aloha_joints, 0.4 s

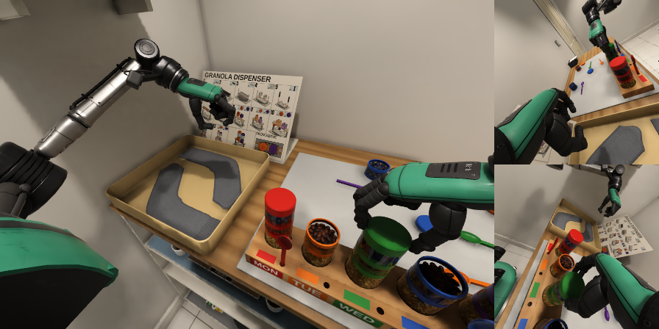R joints 96 57 -75 128 101 -63 -3, 375 -48 173, 0 3 -100, 27 96 3, 49, tips 15 14 124, 25 78 125, 7 78 125, -10 43 56, -22 42 51. L joints 66 71 -36 86 122 -86 -56, 495 333 211, 7 -23 -97, -31 92 -24, 16, tips 17 -25 106, 17 -68 108, 6 -43 74, -10 -40 66, -22 -39 59. Torso joints 236. Base. Head 29 31. Camera 138 43 440, 67 41 -61, 48 -88 -6
[1.149, 1.236, -0.620, 1.498, 2.128, -1.502, -0.972, 0.16, 0.017, -0.025, 0.106, 0.017, -0.068, 0.108, 0.006, -0.043, 0.074, -0.010, -0.040, 0.066, -0.022, -0.039, 0.059, 1.676, 1.003, -1.303, 2.232, 1.759, -1.099, -0.058, 0.51, 0.015, 0.014, 0.124, 0.025, 0.078, 0.125, 0.007, 0.078, 0.125, -0.010, 0.043, 0.056, -0.022, 0.042, 0.051, 0.236, 0.000, 0.000, 0.000, 0.501, 0.544]

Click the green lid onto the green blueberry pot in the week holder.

[1.149, 1.234, -0.621, 1.496, 2.127, -1.503, -0.972, 0.16, 0.017, -0.025, 0.106, 0.017, -0.068, 0.108, 0.006, -0.043, 0.074, -0.010, -0.040, 0.066, -0.021, -0.039, 0.059, 1.689, 1.011, -1.338, 2.236, 1.755, -1.075, -0.064, 0.36, 0.021, 0.067, 0.102, 0.021, 0.050, 0.117, 0.006, 0.052, 0.115, -0.010, 0.043, 0.056, -0.021, 0.041, 0.051, 0.236, 0.000, 0.000, 0.000, 0.501, 0.544]
